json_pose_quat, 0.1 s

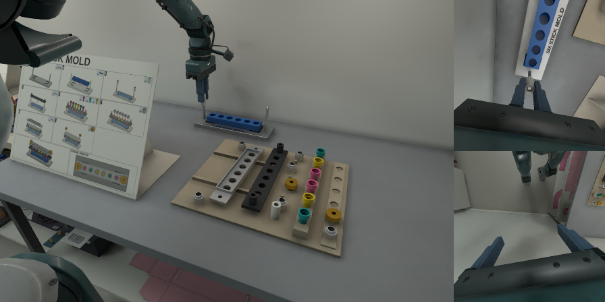R 317 -153 492, 0 0 -100, 0 100 0, 110. L 100 788 94, 0 0 -100, -31 -95 0, 17. Base. Camera 246 -42 425, -7 84 -54, 100 8 0
{"right": {"position": [0.317, -0.153, 0.492], "rotation": [0.000, 0.000, -1.000, -0.001], "gripper": 0.110}, "left": {"position": [0.100, 0.788, 0.094], "rotation": [0.002, -0.987, 0.158, -0.001], "gripper": 0.017}, "base": [0.000, 0.000, 0.000]}

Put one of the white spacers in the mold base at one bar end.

{"left": {"position": [0.100, 0.788, 0.088], "gripper": 0.008}}
